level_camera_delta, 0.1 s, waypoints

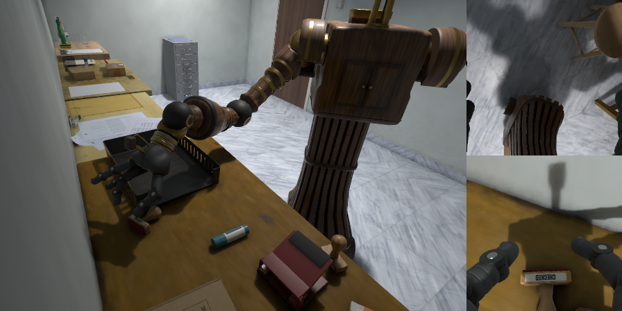R -216 405 447, -40 64 -66, -86 0 52, 47, tips 0 -33 146, 23 102 129, 0 32 147, -23 102 129. L 773 238 552, -17 95 -25, -97 -21 -14, 126, tips 0 76 145, 23 -74 147, 0 -74 147, -23 -74 147. Camera 1285, 2 51 86, 100 -5 0

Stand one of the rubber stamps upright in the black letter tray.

R528489526506532499506t500496500i500500500m500503500r500500500 L500500500500500500500
